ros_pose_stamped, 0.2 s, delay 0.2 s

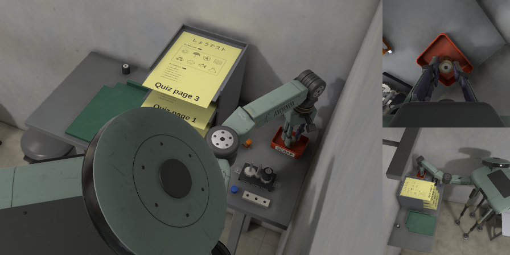R 690 491 845, 0 0 -100, 100 6 0, 30. Base. Camera 73 -364 1982, 19 63 -75, 97 -23 5
pose: {position: {x: 0.6901, y: 0.4914, z: 0.8450}, orientation: {x: -0.685, y: -0.729, z: -0.001, w: 0.002}}
gripper: {position: 0.0295}
base: {forward: 0.0000, left: 0.0000, turn_left: 0.000}

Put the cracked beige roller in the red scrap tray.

pose: {position: {x: 0.6901, y: 0.4914, z: 0.8430}, orientation: {x: -0.685, y: -0.729, z: -0.002, w: 0.001}}
gripper: {position: 0.0397}
